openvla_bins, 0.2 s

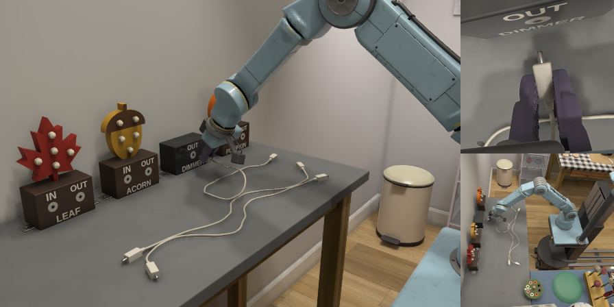R -62 8 1086, -39 71 59, 63 -26 73, 13. Camera 1222, 0 -94 -34

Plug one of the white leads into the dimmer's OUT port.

128 128 128 128 128 128 0
